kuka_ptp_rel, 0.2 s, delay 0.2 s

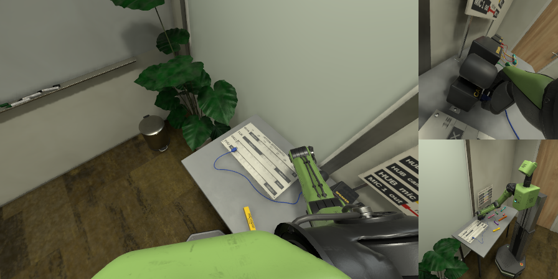R joints 9 28 55 -96 142, 297 -494 36, -1 -9 -100, -89 -46 5, 11, tips 16 33 124, 23 60 125, 6 59 125, -10 43 56. Torso joints 932. Base. Head -9 57. Camera 119 -10 845, 53 -8 -84, -15 -99 0

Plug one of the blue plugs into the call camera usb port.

PTP_REL {A1 -0.04, A2 0.12, A3 0.02, A4 0.02, A5 -0.05}
GRIP(0.0)
SET_thumb({thumb_x -1.5, thumb_y 0.4, thumb_z 0.3})
SET_middle({middle_x 0.5, middle_y 1.0, middle_z 0.6})
